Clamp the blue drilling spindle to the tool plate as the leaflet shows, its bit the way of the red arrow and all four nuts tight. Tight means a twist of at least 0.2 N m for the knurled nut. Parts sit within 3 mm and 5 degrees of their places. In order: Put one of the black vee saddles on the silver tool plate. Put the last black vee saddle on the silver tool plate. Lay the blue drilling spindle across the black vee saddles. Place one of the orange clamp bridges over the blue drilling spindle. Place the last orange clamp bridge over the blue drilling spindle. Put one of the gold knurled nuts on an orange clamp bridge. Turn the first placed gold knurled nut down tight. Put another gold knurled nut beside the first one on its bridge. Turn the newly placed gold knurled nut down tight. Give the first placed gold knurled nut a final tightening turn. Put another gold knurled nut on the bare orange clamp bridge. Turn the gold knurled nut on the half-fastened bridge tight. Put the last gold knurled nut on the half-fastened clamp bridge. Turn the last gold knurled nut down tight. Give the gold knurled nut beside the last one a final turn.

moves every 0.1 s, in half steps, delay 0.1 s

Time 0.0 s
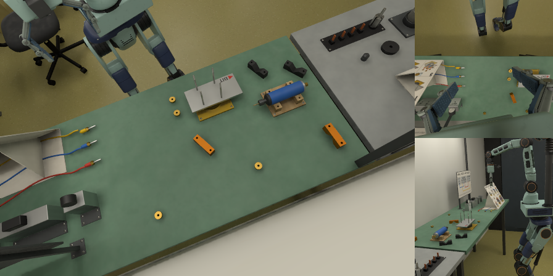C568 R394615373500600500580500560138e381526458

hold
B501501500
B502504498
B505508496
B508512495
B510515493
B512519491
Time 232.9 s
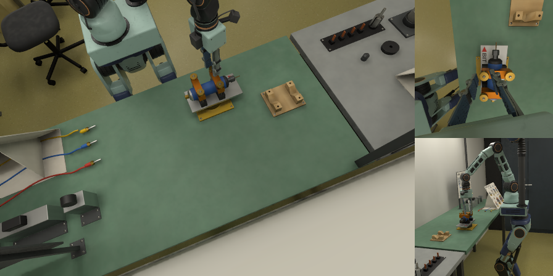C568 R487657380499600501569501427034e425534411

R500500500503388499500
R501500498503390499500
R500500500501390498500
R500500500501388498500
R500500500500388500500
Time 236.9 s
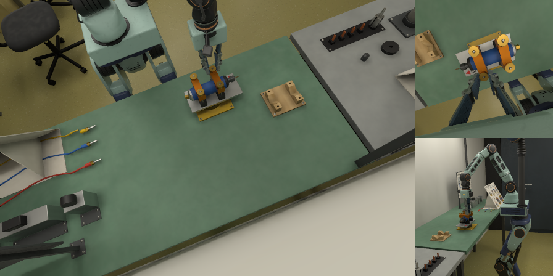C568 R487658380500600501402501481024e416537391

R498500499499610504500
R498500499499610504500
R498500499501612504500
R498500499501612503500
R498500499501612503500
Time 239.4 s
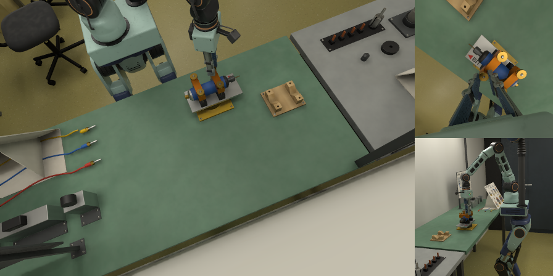C568 R487658380500600501469501405024e427534415

hold
hold
R500500500500454500510
R500500500500406500500
R500500500500388500500
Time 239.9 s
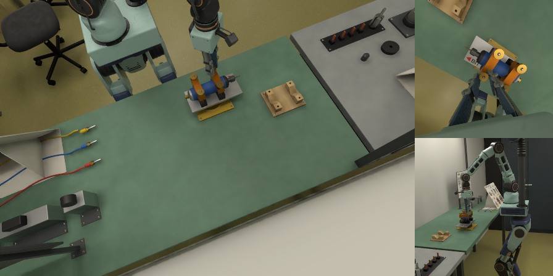C568 R487658380500600501471501404027e427534415

R500500500501388498500
R500500500501390498500
R500500500500388500500
R500500500500388500500
R500500500503388499500
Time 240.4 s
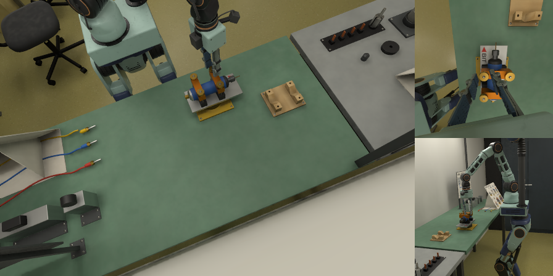C568 R487658380500600500568500427034e425534411

R498500499503388499500
R498500499500390500500
R500500500500388500500
R500500500500386500500
R500500500503390499500
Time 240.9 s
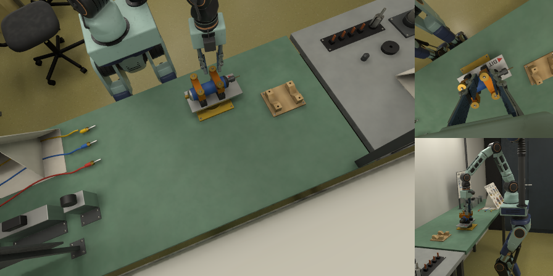C568 R487658380500600501597500523034e423534407

R500500500503390499500
R500500500501390498500
R500500500500388500500
R500500500500388500500
R500500500501388498500
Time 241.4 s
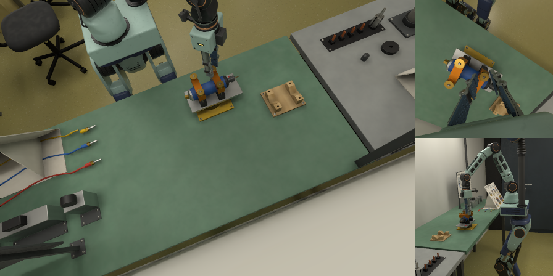C568 R487658380500600501529499596034e421534403

R500500500501388498500
R500500500500388500500
R500500500500388500500
R500500500502388501500
R500500500502388501500
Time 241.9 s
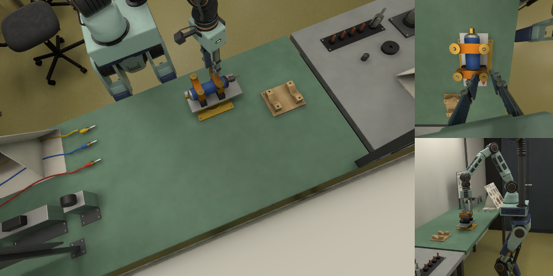C568 R487658380500600500431500573034e419535398

R501500498501388498500
R500500500501388498500
R499500502501388498500
R500500500501388498500
R500502500502388501500
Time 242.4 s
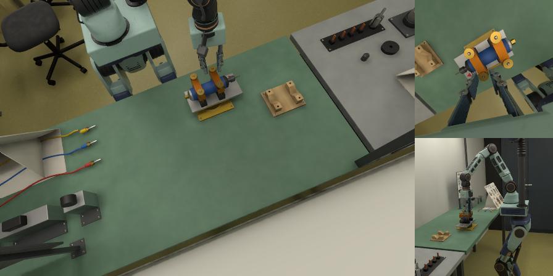C568 R487658381500600501403500477034e416537391

R500502500502390501500
R503500499501396498500
R500500500501436498500
R499500502500478500500
R500500500
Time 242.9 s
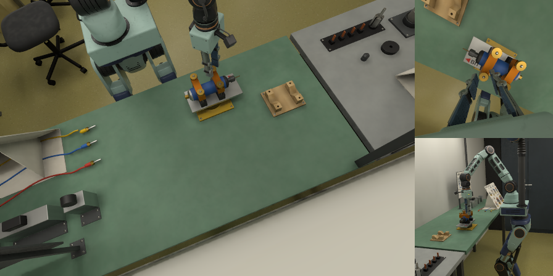C568 R487658380500600501458501409034e413540383

R500500500500500500500
hold
hold
R500500500500502500466
hold
R500500500500500500500
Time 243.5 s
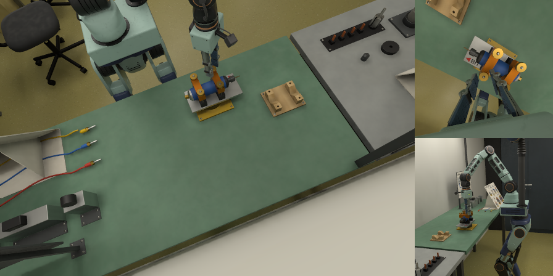C568 R487658380500600501459501409034e413540383

hold
hold
hold
R500500500500508500500
R500500500500546500500
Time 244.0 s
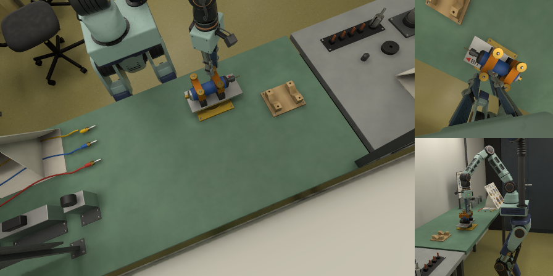C568 R487658381500600501459501409024e413540383

R500500500500588500500
R500500500499608502500
R500500500499612502500
R500500500499610502500
R498500499499612502500
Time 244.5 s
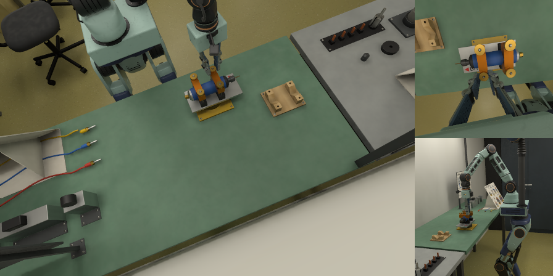C568 R487658381500600501408501462024e416538389

R498500499499614504500
R498500499499612504500
R498500499499612504500
R498500499499612504500
R498500499501612503500
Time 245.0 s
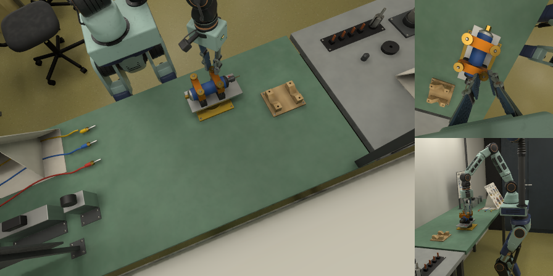C568 R487658381501600501420500560024e418535397

R498500499501612503500
R498500499499614502500
R498500499499612502500
R498500499499610502500
R498500499499612502500
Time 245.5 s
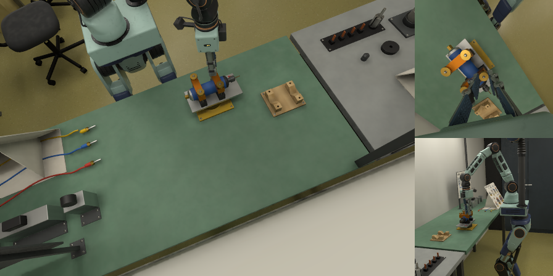C568 R487658380500600501513499599024e421534402

R497500501499612502500
R497500501499610502500
R497500501499612502500
R497500501501612503500
R497500501501612503500
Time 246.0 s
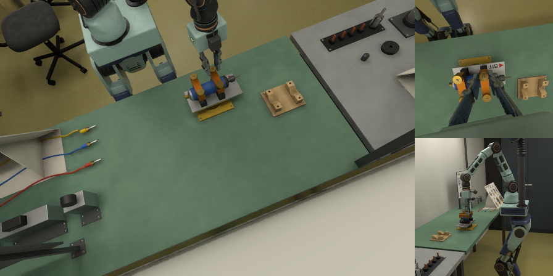C568 R487658380501600501592499539024e423534407

R499500502501612504500
R499500502499612504500
R499500502499612504500
R499500502501610503500
R499500502501610503500
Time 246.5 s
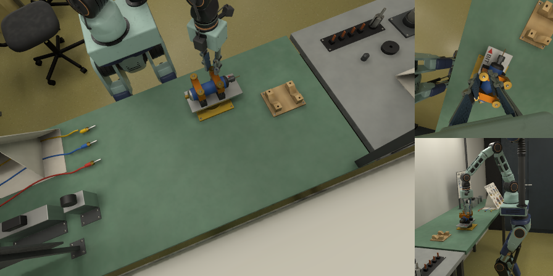C568 R487658380500600500579500439024e425534411

R500500500499614502500
R500500500499612502500
R500500500500612500500
R500500500499604502500
R500500500499566502500
